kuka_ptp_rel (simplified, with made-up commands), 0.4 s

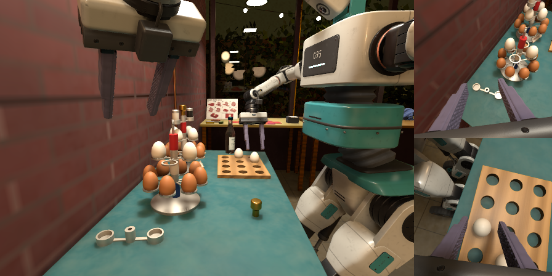R joints 76 96 -102 131 -83 56 -66, 263 -285 86, -2 42 -91, 100 4 0, 59. L joints 88 61 -73 66 -61 76 -54, 608 347 316, 38 -60 -71, -84 -54 0, 59. Torso joints 292. Base. Camera 483 698 339, 1 -98 -21, -100 0 -1

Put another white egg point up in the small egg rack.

R: PTP_REL {A1 -4.79, A2 -4.46, A3 -3.62, A4 -4.22, A5 -3.68, A6 -7.41, A7 -0.82}
L: PTP_REL {A1 -0.02, A2 0.06, A3 0.02, A4 0.06, A5 0.02, A6 -0.01, A7 -0.01}
